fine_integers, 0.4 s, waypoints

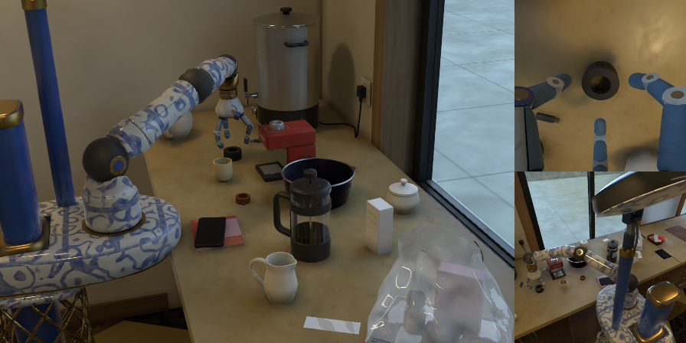R 465 492 66, 3 3 -100, -91 42 -1, 81, tips 0 -49 146, 42 24 146, -42 24 146. Base. Camera 75 -1604 877, 20 89 -40, 97 -23 -4
46547,49195,6563,-16678,26185,154,8135,0,-4890,14638,4198,2406,14639,-4223,2433,14635,0,0,0

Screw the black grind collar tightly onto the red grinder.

46606,49244,5574,-17006,26258,-65,8168,0,-4906,14638,4224,2427,14641,-4204,2483,14637,-11,-4,1
